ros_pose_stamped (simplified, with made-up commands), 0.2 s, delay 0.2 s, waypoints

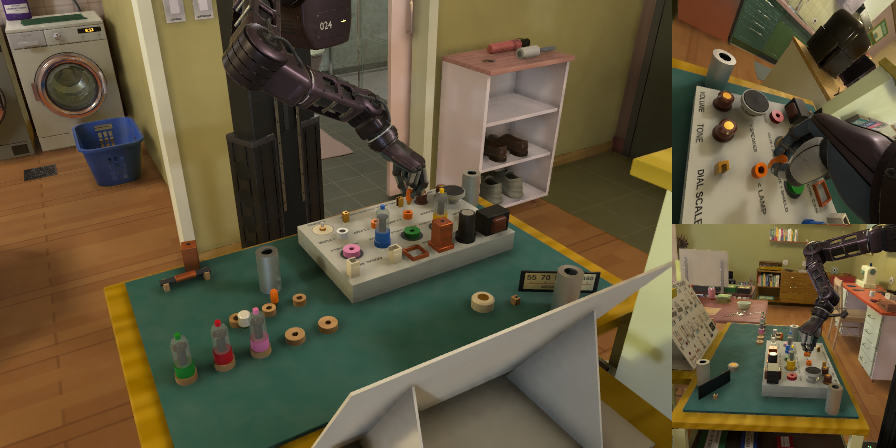R 413 -117 118, 0 0 -100, 92 38 0, 6, tips 12 31 104, 19 49 104, 5 50 105, -8 36 47, -18 35 42. Base. Camera 999 -1020 640, -58 66 -49, 76 64 -4
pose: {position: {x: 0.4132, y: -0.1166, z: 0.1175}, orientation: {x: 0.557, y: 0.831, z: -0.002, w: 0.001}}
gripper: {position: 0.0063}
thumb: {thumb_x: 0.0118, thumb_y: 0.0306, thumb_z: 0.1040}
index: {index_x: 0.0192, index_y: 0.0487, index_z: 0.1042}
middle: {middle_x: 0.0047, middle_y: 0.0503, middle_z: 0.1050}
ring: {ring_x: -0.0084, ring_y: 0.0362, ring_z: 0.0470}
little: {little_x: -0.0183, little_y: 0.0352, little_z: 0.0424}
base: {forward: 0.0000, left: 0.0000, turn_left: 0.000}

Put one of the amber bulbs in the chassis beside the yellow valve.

pose: {position: {x: 0.4119, y: -0.1151, z: 0.0995}, orientation: {x: 0.557, y: 0.831, z: -0.002, w: 0.001}}
gripper: {position: 0.0000}
thumb: {thumb_x: 0.0119, thumb_y: 0.0398, thumb_z: 0.1008}
index: {index_x: 0.0186, index_y: 0.0459, index_z: 0.1032}
middle: {middle_x: 0.0047, middle_y: 0.0422, middle_z: 0.1019}
ring: {ring_x: -0.0089, ring_y: 0.0357, ring_z: 0.0468}
little: {little_x: -0.0177, little_y: 0.0345, little_z: 0.0429}
base: {forward: -0.0001, left: -0.0002, turn_left: 0.000}
